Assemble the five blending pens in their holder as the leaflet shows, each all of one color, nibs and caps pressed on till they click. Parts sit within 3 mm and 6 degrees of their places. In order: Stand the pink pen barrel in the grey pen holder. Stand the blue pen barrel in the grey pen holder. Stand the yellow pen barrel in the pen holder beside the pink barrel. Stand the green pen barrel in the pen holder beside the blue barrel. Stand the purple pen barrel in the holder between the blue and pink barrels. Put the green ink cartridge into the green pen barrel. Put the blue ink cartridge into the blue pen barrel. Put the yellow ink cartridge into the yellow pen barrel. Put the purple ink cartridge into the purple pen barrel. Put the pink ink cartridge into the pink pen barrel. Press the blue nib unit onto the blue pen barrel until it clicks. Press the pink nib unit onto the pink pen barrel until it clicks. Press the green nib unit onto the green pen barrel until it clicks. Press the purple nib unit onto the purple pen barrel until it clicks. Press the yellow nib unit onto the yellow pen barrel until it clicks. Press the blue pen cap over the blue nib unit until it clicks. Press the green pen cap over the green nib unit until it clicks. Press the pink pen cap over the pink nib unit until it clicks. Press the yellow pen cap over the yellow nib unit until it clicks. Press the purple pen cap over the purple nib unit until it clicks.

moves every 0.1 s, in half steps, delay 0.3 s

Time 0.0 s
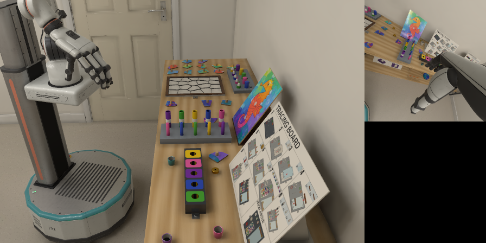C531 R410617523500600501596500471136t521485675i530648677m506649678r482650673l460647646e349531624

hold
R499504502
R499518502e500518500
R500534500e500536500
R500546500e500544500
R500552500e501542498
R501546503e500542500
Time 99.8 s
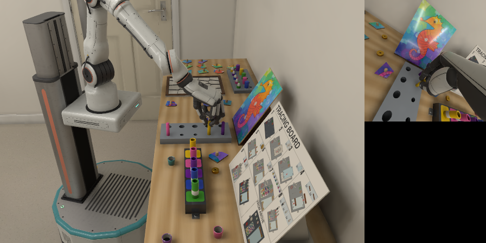C531 R520668530504600500599496487001t522556676i534577678m509580678r486557589l470556580e414553586

R486406470
R478414453500500500500r499501496l500501497
R468434435
R461456419500500500500
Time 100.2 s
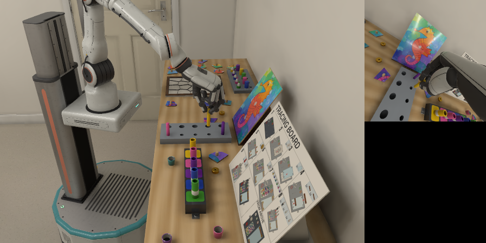C531 R519651529505600500599495487001t522555676i534576678m509579678r486558584l470557576e409552590

R457482410r500502498l500501499
R456498404
R460512414
R466520427
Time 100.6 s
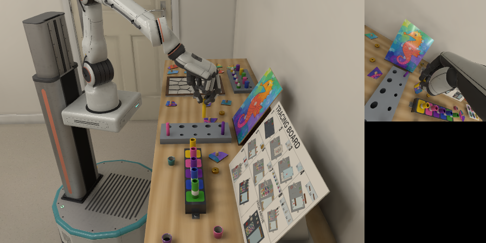C531 R513636516505600500599495487001t522555676i534576678m509579678r486558581l469558573e408552589

R475524449497500501500
R487522475
R495516492
R498510499
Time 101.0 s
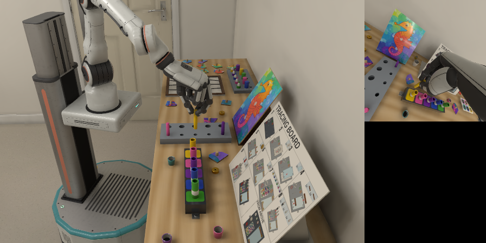C531 R505638497506600500599495487001t522555676i534576678m509579678r486560580l469559572e411554580

hold
hold
hold
hold
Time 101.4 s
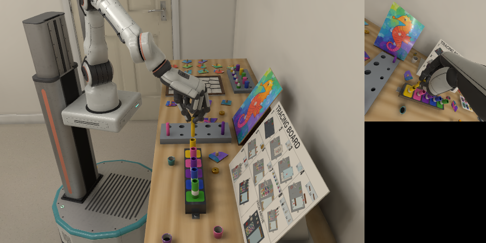C531 R503642493505600499599495487001t522555676i534576678m509579678r486560580l469559572e412555577

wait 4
R499502502
R497506501
R497510501501500498500
R497510501
R497510501
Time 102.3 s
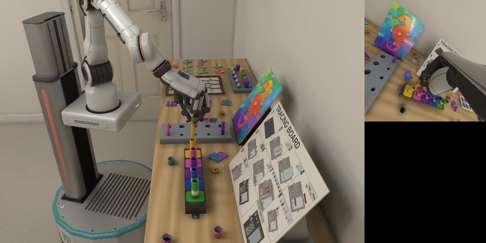C531 R503642493505600499599495487001t522555676i534576678m509579678r486560580l469559572e412555577

R499510502
R499510502
R499508502
R499506502
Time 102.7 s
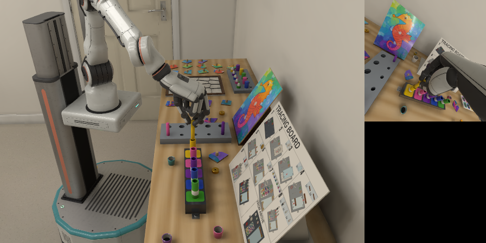C531 R503645493506600500599494487001t522555676i534576678m509579678r486560580l469559572e413555577

hold
hold
R499502502
R497520501
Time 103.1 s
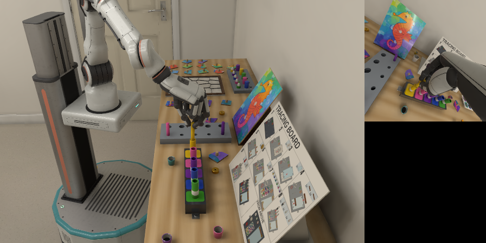C531 R503647493506600500599494487001t522555676i534576678m509579678r486560580l469559572e413555576

R497542501t500509497i499496498m500494497r500501499
R500556500
R500554500
R499536502
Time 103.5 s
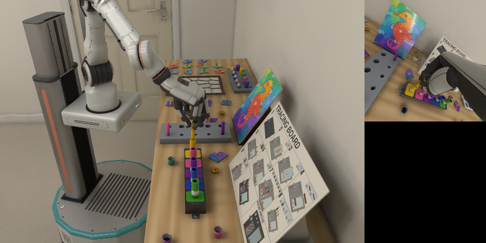C531 R503649493506600500599494487001t522555676i534576678m509579678r486560580l469559572e413555576

R499516502
hold
hold
hold
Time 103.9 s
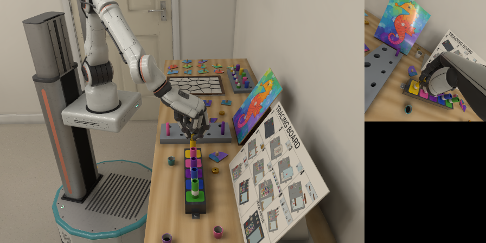C531 R503660493506600500599494487001t522555676i534576678m509579678r486561579l469559572e415557573

Rt500505499i499498500m500497499
Rt500499500i500499500m500499500
Ri500501500m500501500
Rt500499500i500502500m500502500
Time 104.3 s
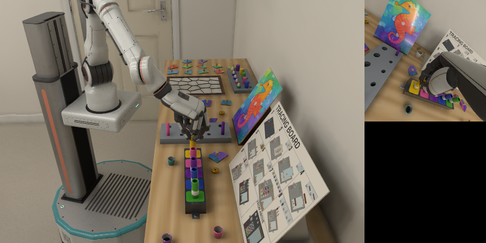C531 R503660493506600500599494487001t522555676i534576678m509579678r486561579l469559572e415557572

Rt500498500i500503500m500503500
Rt500497500i500503500m500503500
Rt500494500i500509500m500507500r500498505l501498505
Ri500508500m500505500l500498505
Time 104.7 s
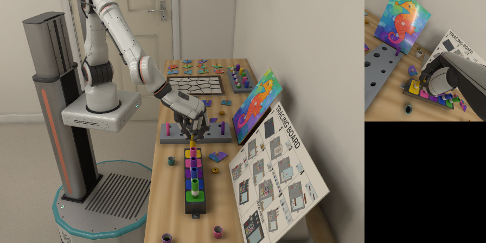C531 R503660493506600500599494487005t522553676i534577678m509581678r486561579l469559572e415557572

Rm500503500r500498510l501498508
Rr500499507l501498506
R499496502t500499500l500500504
R499492502r500500503l500500502
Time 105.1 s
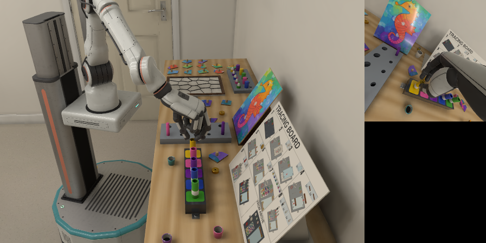C531 R503660493506600500599494487017t521548676i534585678m509587678r486559583l469557576e415557572

R501486506r500500503l500500503
R505480510l501500502
R519480526r500499502l501500502
R537482547l501499501
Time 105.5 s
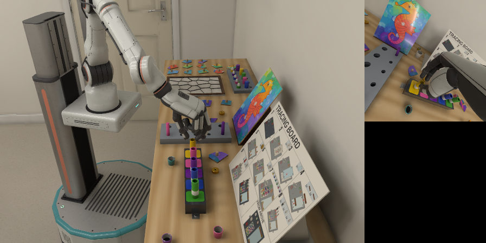C531 R503660493506600500599494487019t521546676i534587678m509587678r486558590l469556582e415557573

R551486562
R559490572
R561494576500500500500
R561498576502500501500
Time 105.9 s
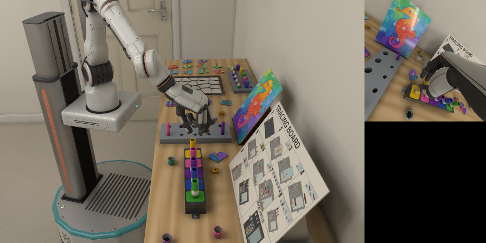C531 R507656499506600500599494487020t521546676i534587678m509587678r486557593l470556584e415555576

R562502574
R559508572
R553518566
R541526552500500500500
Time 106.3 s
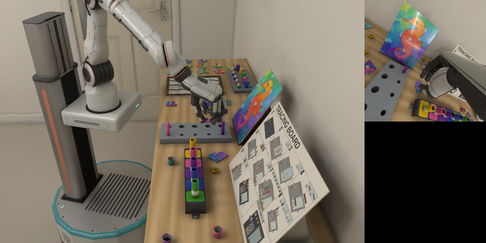C531 R521655514505600500599495487020t521546676i534587678m509587678r486557594l470555585e416555581

R528528534
R513522517
R501514506
R499508502
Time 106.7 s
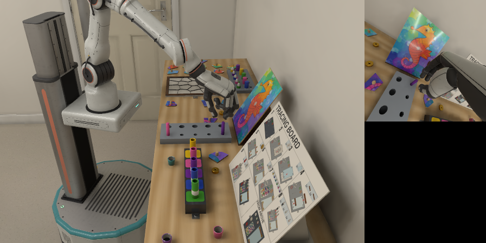C531 R532659528503600500599497487020t521546676i534587678m509587678r486557594l470555585e420555583

hold
R497500501
hold
hold
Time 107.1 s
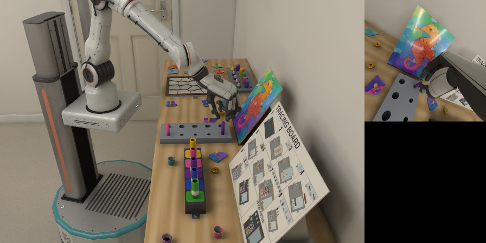C531 R534663530504600500599496487020t521546676i534587678m509587678r486557594l470555585e422556583

hold
hold
R498510499
R499520497
R499524497
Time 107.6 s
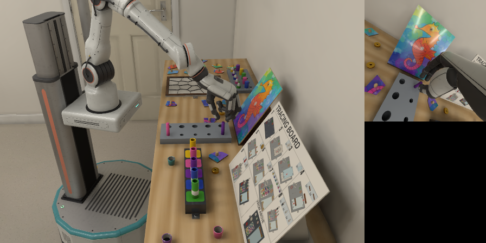C531 R534663530504600500599496487020t521546676i534587678m509587678r486557594l470555585e421556583

R500520500
R499514502
R497510501
hold
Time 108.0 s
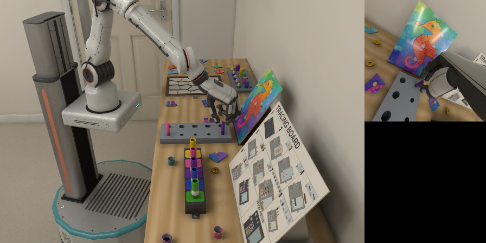C531 R534667530504600500599496487020t521546676i534587678m509587678r486557594l470555585e423556581

R497502501
hold
hold
hold
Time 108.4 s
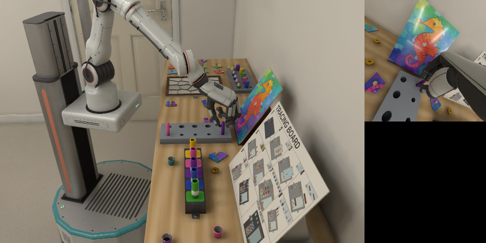C531 R534669530504600500599496487020t521546676i534587678m509587678r486557594l470555585e424557581

Rt500504500i500495500m500495500
hold
Rt500504500i500495500m500495500
Rt500504500i500495500m500495500
Ri500495500m500495500
Rt500504500i500494500m500495500
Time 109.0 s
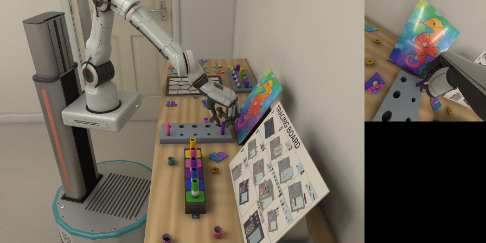C531 R534670530504600500599496487013t521549676i534583678m509584678r486557594l470555585e424557581

Rt500499500i500494500m500494500
Rt500502499i499499499m500499499
Rt500507498i499498499m499498498r500501497l500501498
Rt501513496i499498498m499498497r500500496l501500496
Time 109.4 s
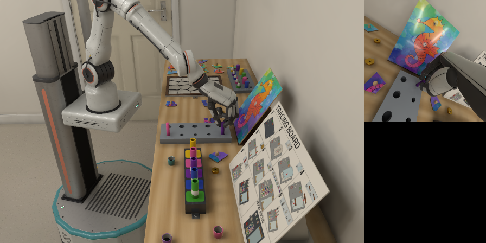C531 R534669530504600500599496487005t522552677i534578678m509578678r486557594l470555585e424557581

R499490502i499496498m500496498r500500496l501501496
R497476501i499494498m500495498r500500496l501501496
R497452501r500500496l501501496
R495428497i498494498r499500496
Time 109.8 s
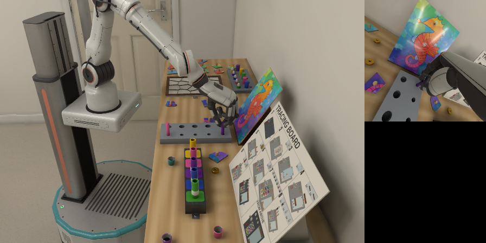C531 R534670530504600500599496487002t521553676i534577678m509577678r486557591l470556583e424557581

R491410487r499501496l500501497
R483404471r500501496l500501497
R474410451
R466424434r500501497l500501497
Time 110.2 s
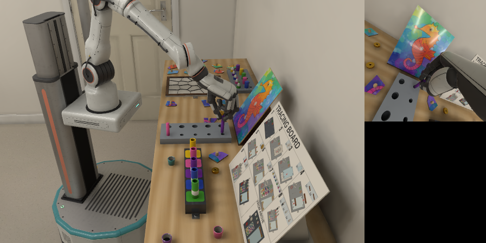C531 R534663530504600500599496487001t522554676i534577678m509577678r486557587l470557578e421555583

R459446418500498500500
R456462409
R453478405500500500500r499502498l500501499
R452488404
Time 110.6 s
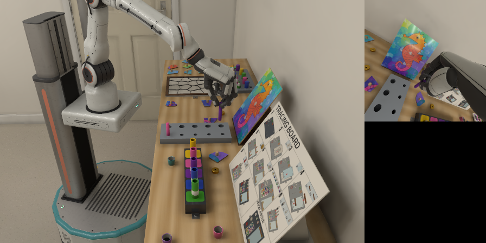C531 R529642520505600500599495487001t521554676i533577678m509577677r486558582l470558574e416554584

R451496401
R450500403
R452504404
R452506404498500499500
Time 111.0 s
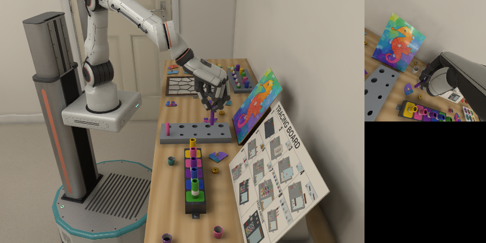C531 R520636500505600500599495487001t521554676i533577678m509577677r486560580l469559573e417556577

R456512411
R459518422
R471520444
R483518471
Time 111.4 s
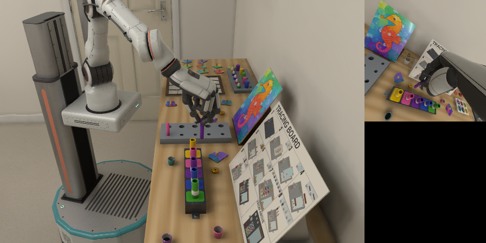C531 R509637479506600500599494488001t521554676i533577678m509577677r486560580l469560572e419560565

R493514489
R497508498
R498502499497502501500
R499500502
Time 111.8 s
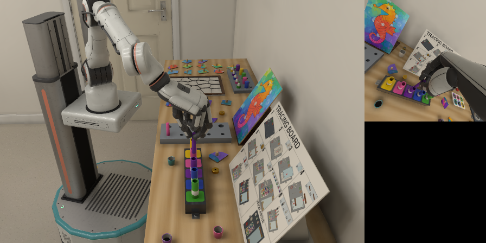C531 R503641466506600501599494488001t521554676i533577678m509577677r486560580l469560572e420565556

hold
hold
hold
hold
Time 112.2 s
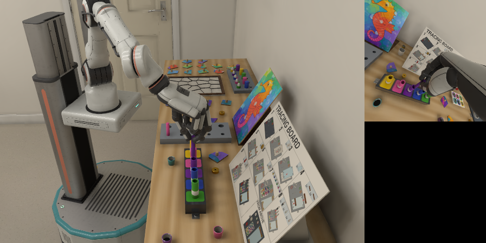C531 R503643465506600499599494487001t521554676i533577678m509577677r486560580l469560572e420565556

R501502503
R500506504
R501510506
R501508503
R499508502
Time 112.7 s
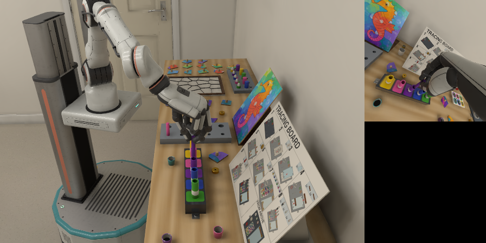C531 R503643465506600499599494487001t521554676i533577678m509577677r486560580l469560572e420565556

R499508502
R499510502
R499508502
R498504503
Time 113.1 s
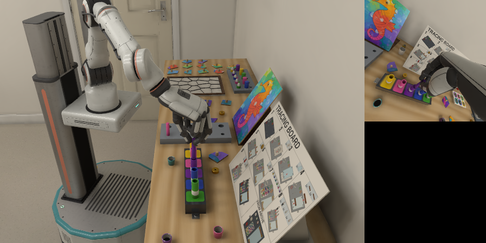C531 R503646466506600499599494487001t521554676i533577678m509577677r486560580l469560572e420565556

hold
hold
hold
R499498502
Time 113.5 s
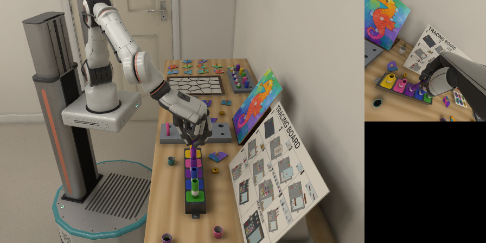C531 R503647466506600499599494487001t521554676i533577678m509577677r486560580l469560572e420565556

R499504502t500509498i499494498m500496499r500502499
R499524502
R499544502
R499554502
R499550502
R499530502
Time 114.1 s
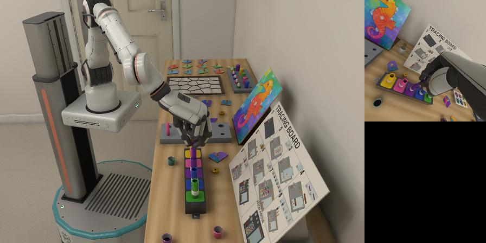C531 R503650466505600499599494487001t521554676i534577678m509577678r486561579l469560572e421565555

R499512502
R499500502
hold
hold
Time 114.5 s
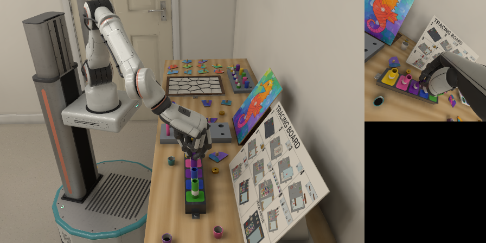C531 R503660466505600500599495487001t521554676i534577678m509577678r486561579l469560572e422567553

Rt500506498i499496498m500497498
Rt500501500i500499500m500499500
Rt500499500i500501500m500501500
Rt500499500i500502500m500502500
Rt500498500i500502500m500503500
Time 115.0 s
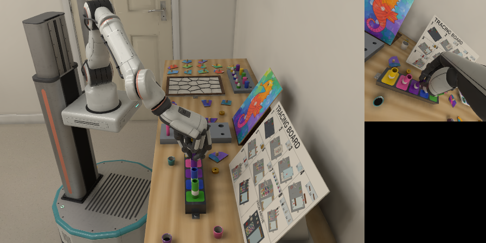C531 R503660466506600499599494487001t521554676i534577678m509577678r486561579l469560572e422567553

Rt500498500i500503500m500503500
Rt500493500i500508500m500509500r500499502l500499502
Rm500509500r500495505l500500505
Rt500496500m500505500r500499507l500498505
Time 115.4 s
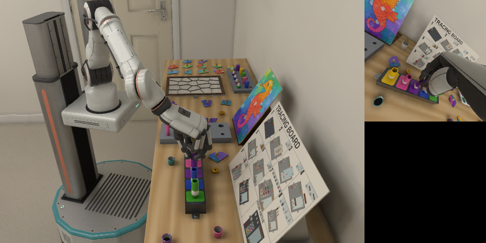C531 R503660466506600499599494487006t521552677i534579678m509579678r486561579l469560572e422567553

Rr500499505l501497508
R499496502i499500500r500499509
R499492502l501500503
R497486505r500498504l501500502
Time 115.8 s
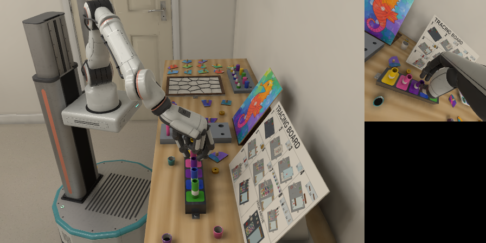C531 R503660466506600499599494487020t521546677i534587678m509588678r486558584l468559577e422567553

R493480515r500500502l501500502
R487478532500498500500
R476480561500494500500l500499502
R466484585502492501500
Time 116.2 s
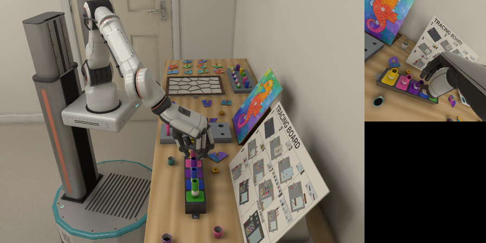C531 R503659466506600499599494487020t521546677i533587678m509587678r486557592l469557582e421567554

R460490598502490501500
R460494602502486501500
R460496602502484501500l501500500
R460498602503484502500
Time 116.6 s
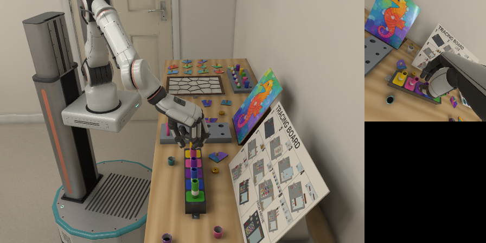C531 R499655477506600499599494490020t521546677i533587678m509587678r486557594l469555585e417561563

R460502602503484502500
R461504601502484504500
R461508601502486504500
R463512597503488502500
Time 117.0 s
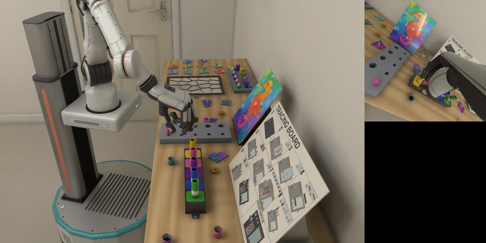C531 R490655499506600499600494501020t521546677i533587678m509587678r486557594l470555585e409554579

R468522586503490502500
R474528568
R483526539
R492520516
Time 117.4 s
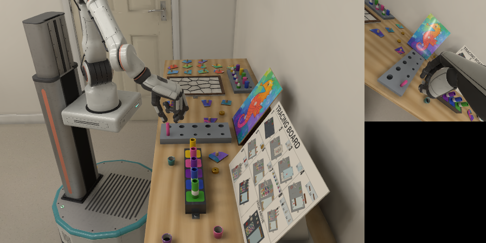C531 R482656520505600499599495511020t521546677i533587678m509587678r486557594l470555585e401551594

R497512505
R499506502
R500502500
hold
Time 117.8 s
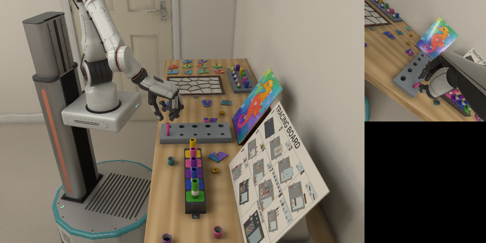C531 R478662530504600500599496513020t521546677i533587678m509587678r486557594l470555585e398551600

hold
R500510500
R501522498
R501528498
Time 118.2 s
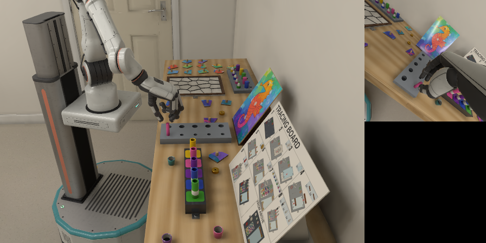C531 R478663531504600501599496513020t521546677i533587678m509587678r486557594l470555585e398551599

R501524498
R500516500
R499510502
R499506502
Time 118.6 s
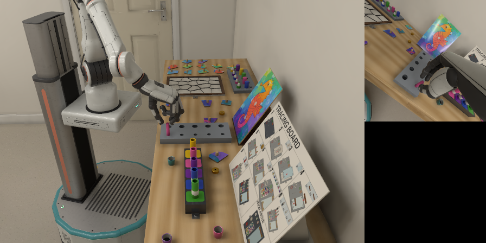C531 R478667530504600501599496513020t521546677i533587678m509587678r486557594l470555585e400551597

hold
R500500500
hold
hold
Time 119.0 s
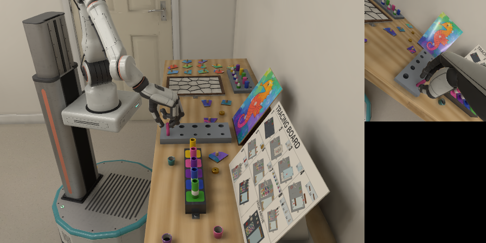C531 R478669530504600501599496513020t521546677i533587678m509587678r486557594l470555585e400551595

Rt500505500i500495500m500495500
R498500499
Rt500505500i500494500m500494500
Rt500505500i500494500m500494500
Rt500504500i500494500m500495500
Rt500505500i500494500m500494500
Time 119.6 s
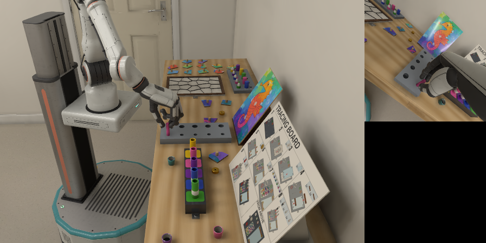C531 R478670530504600501599496513011t521550677i533582678m509583678r486557594l470555585e401551595

Rt500502499i500498499m500498499
Rt501507497i499498498m500497498r500500498l500501498
Rt501511496i499496498m499496497r500500496l501500496
Rt501512496i499495498r500500496l501501496
